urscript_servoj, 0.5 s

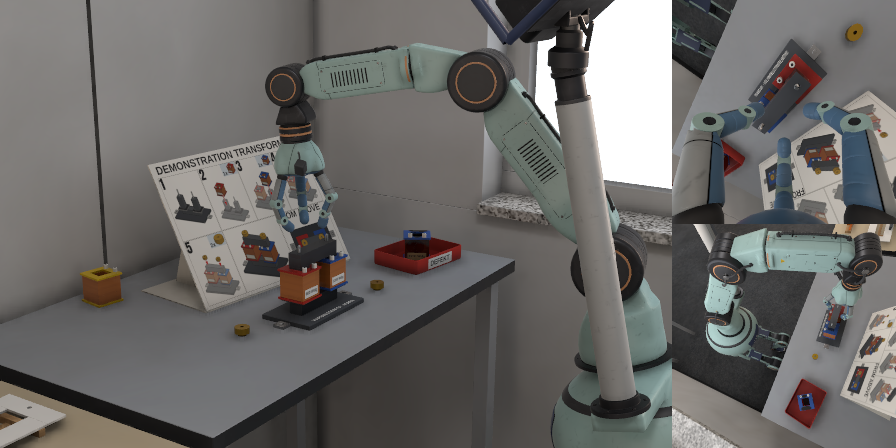R joints -10 20 68 -1 86 7, 510 91 178, -11 0 -99, 99 7 -11, 51, tips 0 -34 147, 29 17 147, -28 17 147. Torso joints 110. Base. Camera -474 1721 717, 47 -84 -28, -87 -49 -1
servoj([-0.1825, 0.3470, 1.1904, -0.0228, 1.4988, 0.1165])
rq_move(164)
set_thumb([0.000, -0.034, 0.147])
set_index([0.029, 0.017, 0.147])
set_middle([-0.028, 0.017, 0.147])
set_torso([0.110])
set_base([0.000, 0.000, 0.0000])

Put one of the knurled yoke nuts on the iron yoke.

servoj([-0.3257, 0.4424, 1.0680, -0.0551, 1.4938, -0.3837])
rq_move(166)
set_thumb([0.000, -0.033, 0.147])
set_index([0.028, 0.016, 0.147])
